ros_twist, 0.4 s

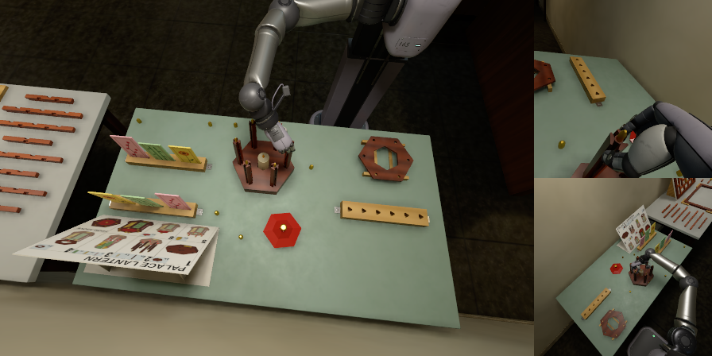R 498 -362 202, -20 32 -93, 86 51 -1, 10, tips 13 22 104, 13 51 106, 6 38 52, -8 36 47. Base. Camera 865 -401 865, -36 -3 -93, -11 99 1

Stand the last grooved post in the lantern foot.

twist: {linear: {x: 0.000, y: 0.000, z: -0.025}, angular: {x: 0.00, y: 0.00, z: 0.00}}
gripper: {position: 0.000}
thumb: {thumb_x: 0.000, thumb_y: 0.000, thumb_z: 0.000}
index: {index_x: 0.000, index_y: 0.000, index_z: 0.000}
middle: {middle_x: 0.000, middle_y: 0.000, middle_z: 0.000}
ring: {ring_x: 0.000, ring_y: 0.000, ring_z: 0.000}
cmd_vel: {linear: {x: 0.000, y: 0.000}, angular: {z: 0.000}}
